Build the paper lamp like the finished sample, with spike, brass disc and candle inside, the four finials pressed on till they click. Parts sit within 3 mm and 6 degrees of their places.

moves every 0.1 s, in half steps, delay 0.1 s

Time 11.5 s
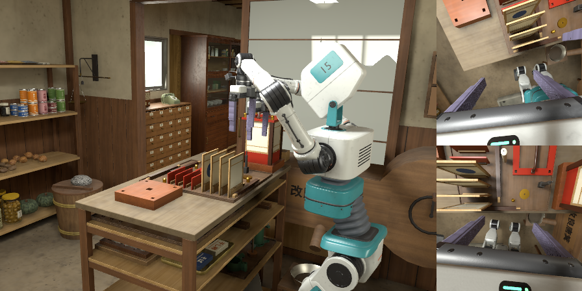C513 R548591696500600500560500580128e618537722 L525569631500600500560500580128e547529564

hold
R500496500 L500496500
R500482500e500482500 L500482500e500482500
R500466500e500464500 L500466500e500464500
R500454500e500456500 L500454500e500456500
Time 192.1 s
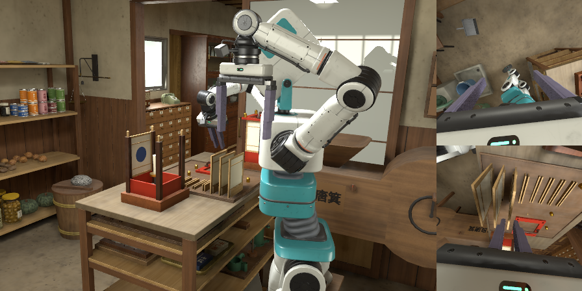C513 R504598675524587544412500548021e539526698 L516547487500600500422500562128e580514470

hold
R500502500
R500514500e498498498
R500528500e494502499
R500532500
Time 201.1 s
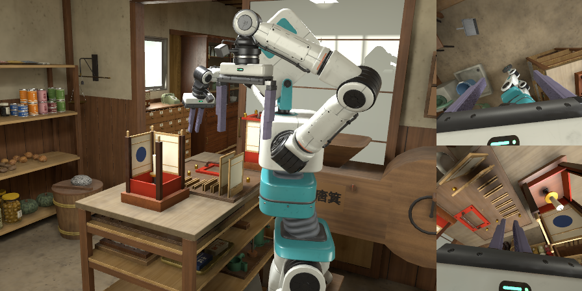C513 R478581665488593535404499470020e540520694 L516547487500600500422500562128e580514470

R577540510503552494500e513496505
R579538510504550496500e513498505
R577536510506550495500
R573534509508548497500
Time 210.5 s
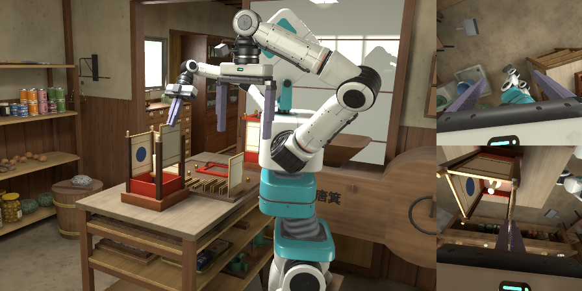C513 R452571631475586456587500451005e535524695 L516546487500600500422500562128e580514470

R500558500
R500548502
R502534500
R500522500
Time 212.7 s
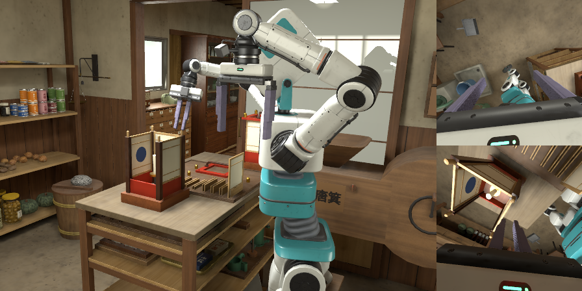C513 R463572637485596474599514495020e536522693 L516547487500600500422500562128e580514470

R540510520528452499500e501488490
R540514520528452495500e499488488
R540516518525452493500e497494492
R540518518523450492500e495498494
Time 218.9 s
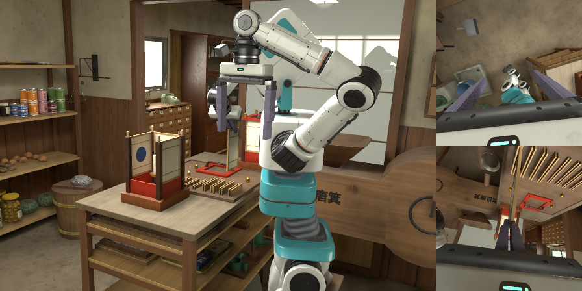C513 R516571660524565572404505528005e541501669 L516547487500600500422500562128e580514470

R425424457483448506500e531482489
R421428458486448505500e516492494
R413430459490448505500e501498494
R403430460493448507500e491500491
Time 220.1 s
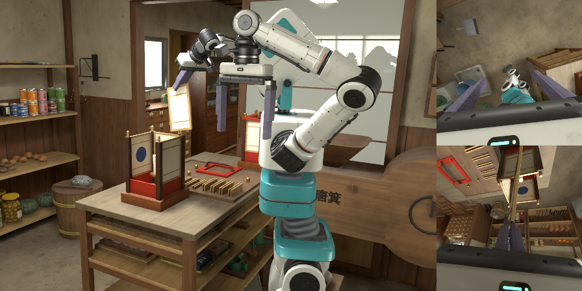C513 R451527634446567551429496430005e533501655 L516547487500600500422500562128e580515470

R386466470516466514500e465516471
R395478473515472512500e465518475
R419504478513478511500e471518489
R448538487509486507500e481516508
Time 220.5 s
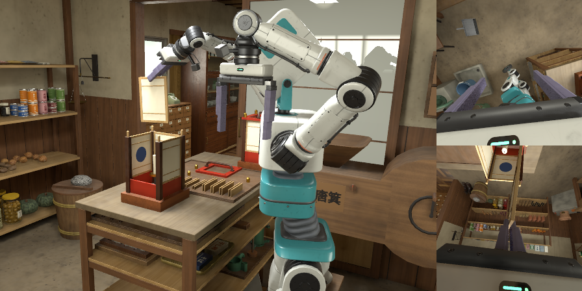C513 R428521628430557544447499415005e526504650 L516546487500600500422500562128e580514470

R475560495504492504500e488512519
R492562499e492510519
R498552500e493508515
R500542500
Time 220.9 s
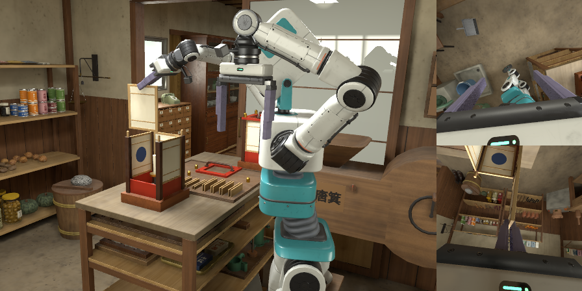C513 R423532627426553542451500413005e524507653 L516547487500600500422500562128e580515470

R500526500
R500512500
hold
hold
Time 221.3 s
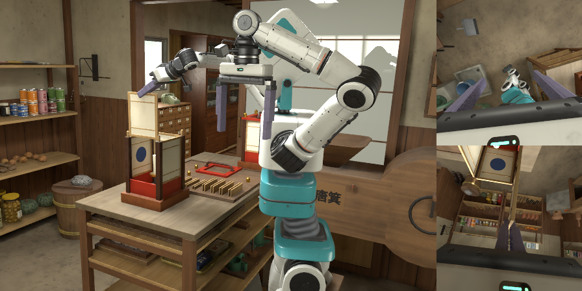C513 R423537627426553542451500413005e523507654 L516547487500600500422500562128e580514470

hold
R500502500500500502500
R500506498
R500510500
R500512500
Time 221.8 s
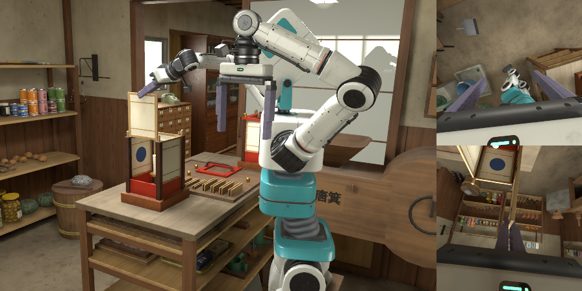C513 R423538626426553542451500413005e523508655 L516547487500600500422500562128e580514470

R500510500
R500508500
R500506500
hold
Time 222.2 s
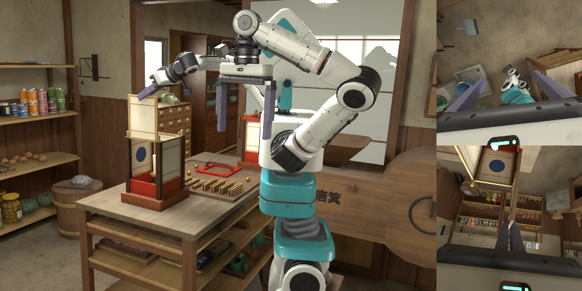C513 R423540626426553542451500413005e522508655 L516547487500600500422500562128e580514470

hold
hold
R500518500
R500538500
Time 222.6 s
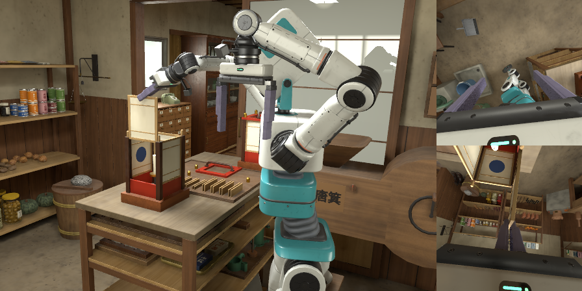C513 R423541626426553542451500413005e522508655 L516547487500600500422500562128e580514470

R500556500
R500566500e490510505
R500572500e490512503
R500572500e486516503
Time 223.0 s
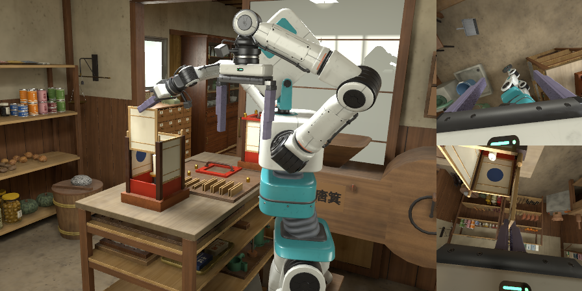C513 R423555626426553542451500413005e520511657 L516547487500600500422500562128e580515470

R500574500e482518502
R500574500e480518500
R500572500e480520498
R500568500
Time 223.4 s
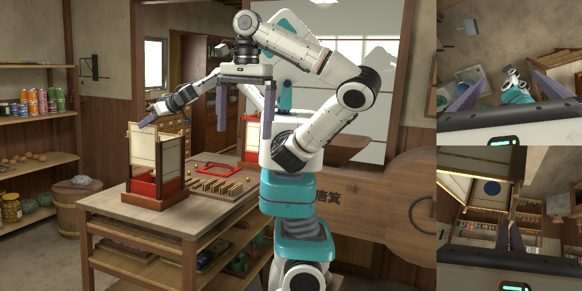C513 R423571627426553542451500413005e516515657 L516547487500600500422500562128e580514470

R500558500
R500548500
R502536500
R502524500
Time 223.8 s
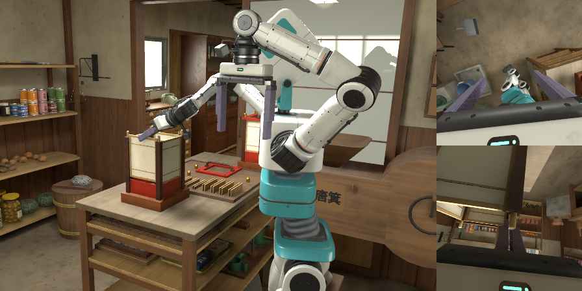C513 R423582627426553542451500413005e512519656 L516547487500600500422500562128e580515470

hold
R500504500
R500502500
hold
R500502500500500500515
hold
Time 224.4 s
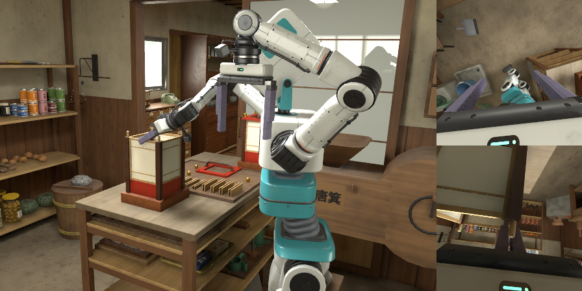C513 R423584626426553542451500413005e512519656 L516547487500600500422500562128e580515470

hold
hold
R500494500
R500474500
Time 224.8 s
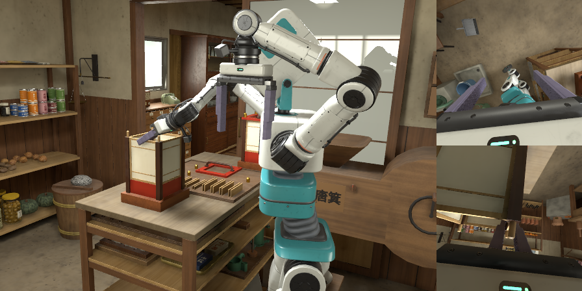C513 R423584626426553542451500413020e512519656 L516547487500600500422500562128e580515470

R500448504496502500500
R510426517490506499500e530470521
R519418530480512500500e542468534
R531436549468520501500
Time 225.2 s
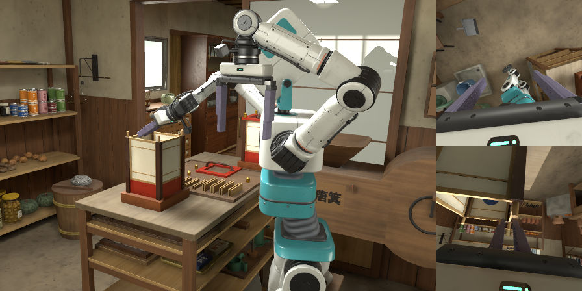C513 R425571629427555541448495415020e518514661 L516547487500600500422500562128e580514470

R541466564460528502500
R544492572456532503500
R546510572456534501500
R545520570458534500500e539516570
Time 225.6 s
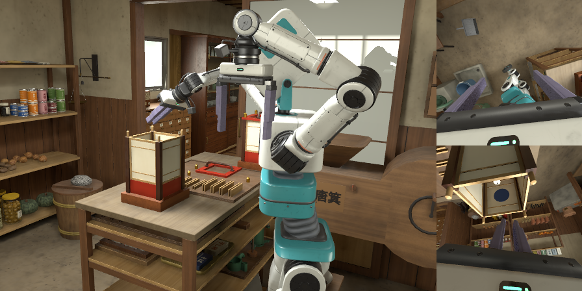C513 R433565643435566537432470433020e527515677 L516547487500600500422500562128e580515470

R545528570460536500500e541518566
R546534572460538498500e539526562
R546538572461540496500e538532560
R548542571463540496500e540534556
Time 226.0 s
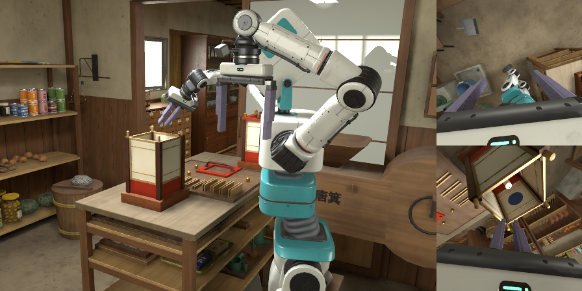C513 R443572658444577531418454466020e536521692 L516547487500600500422500562128e580515470

R548544571465542496500
R547544570467542495500
R546546572467544493500
R547546570469544493500
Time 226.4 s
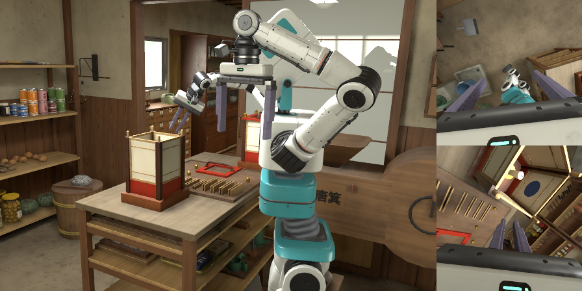C513 R454581674456586525412453506020e545530703 L516547487500600500422500562128e580515470

R547546570471546493508e542538536
R547548570473546493500e539536530
R546546572473548491500
R546546572475548489500e531552527
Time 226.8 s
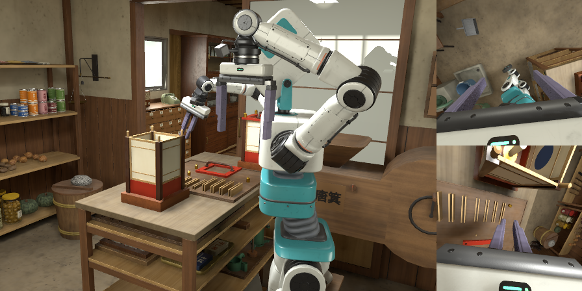C513 R464592689468593518419463546022e554539711 L516547487500600500422500562128e580514470

R547548570477548488500
R547548570481548488500
R547544570483550488500
R548546571482550486500
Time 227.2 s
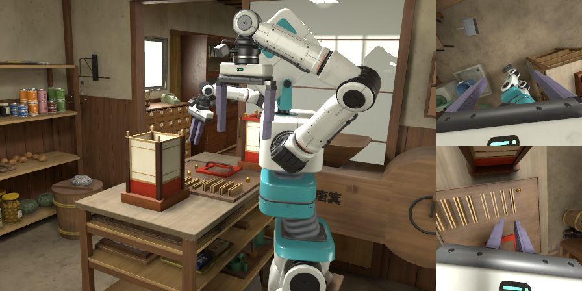C513 R474602705481598510440480577028e560549715 L516547487500600500422500562128e580515470

R548546571484550486500
R547546570486550485500
R547544570488550483500
R547544570490552481500
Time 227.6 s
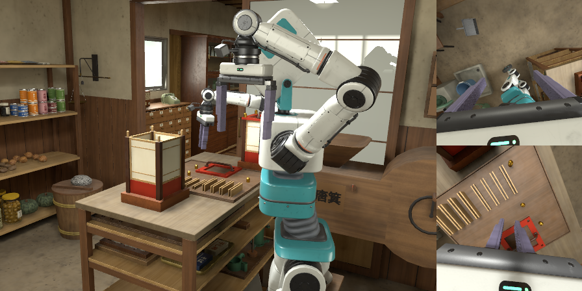C513 R485612720495600502472496596028e563554716 L516547487500600500422500562128e580515470

R545544570492552483500
R547544570494550481500
R545542568494548481500
R540538560498542482500
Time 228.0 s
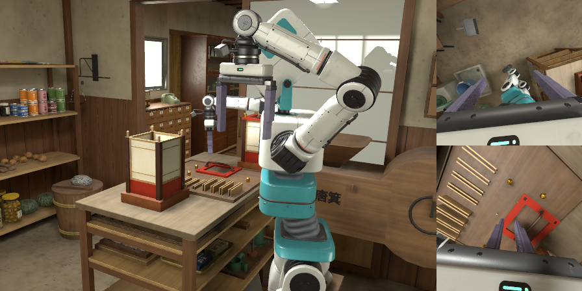C513 R495622736509599495511504599028e560556716 L516547487500600500422500562128e580515470

R536534555500538484500
R531528547501534486500
R526524540501528486500
R521520532501522488500
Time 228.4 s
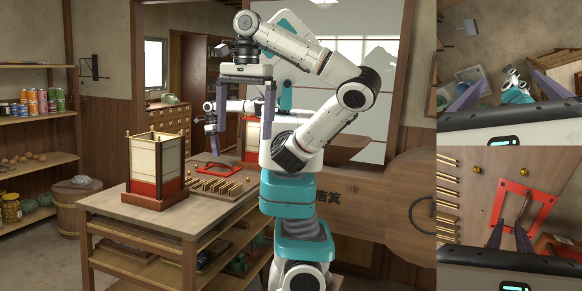C513 R503629747519598489539503592028e553557715 L516547487500600500422500562128e580515470

R515514525501516492500
R507508513
hold
hold
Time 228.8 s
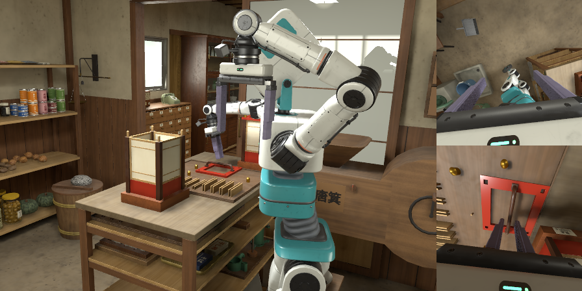C513 R506631751522597487548500588028e550558715 L516547487500600500422500562128e580515470

hold
R500516500
R500534502
R502540502
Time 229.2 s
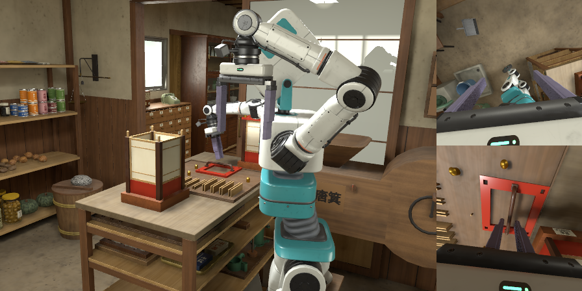C513 R506634751522597488548500588028e550559715 L516547487500600500422500562128e580515470

R500538500
R500530498500502500500
R500522500e498518502
hold
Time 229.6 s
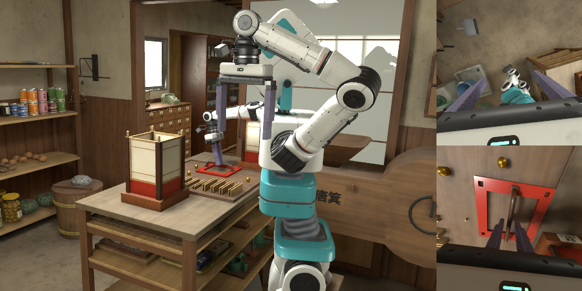C513 R506641751523597487548500588028e549563715 L516547487500600500422500562128e580515470

R500504500
hold
R500500500500498500472
hold
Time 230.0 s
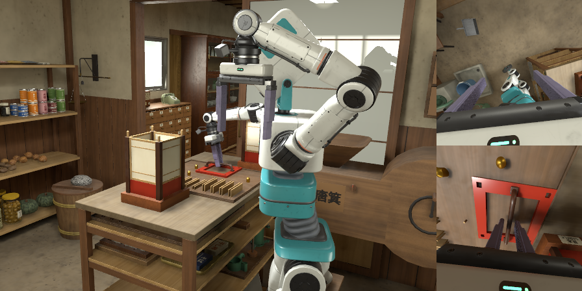C513 R506642751522597487548500588028e549563715 L516547487500600500422500562128e580515470

R500500500500500500500
hold
hold
hold
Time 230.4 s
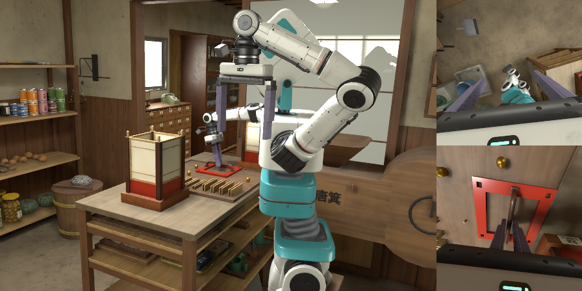C513 R506642751523597488548500588011e549563715 L516547487500600500422500562128e580515470

hold
hold
R500488500
R500468500
R500444500
